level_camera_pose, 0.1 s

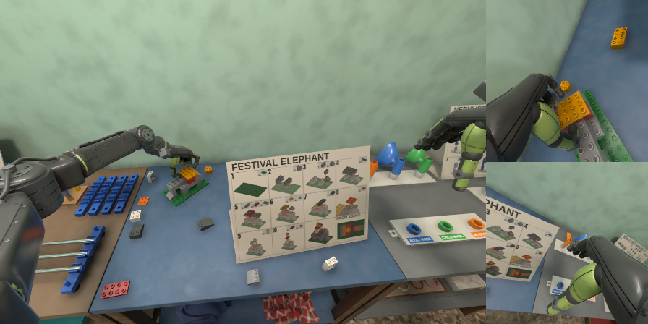R 375 245 287, 0 100 -1, 16 1 99, 96, tips 15 -12 123, 21 106 124, 4 106 125, -13 107 122, -28 104 102. L -216 526 558, 7 99 -7, -69 0 -72, 34, tips 16 -14 111, 15 -82 112, 6 -44 65, -10 -42 57, -22 -41 51. Base. Camera 600, 0 65 76, 100 0 0
R594561322500600499516501599096t500500500i500500500m500500500r500500500l500500500 L446632389507599493431500428034t500500500i500500500m500500500r500500500l500500500 B500500500

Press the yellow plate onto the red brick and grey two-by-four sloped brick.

L446629389507599493430500428037t499502501i500499501m500500506r500502504l501502505
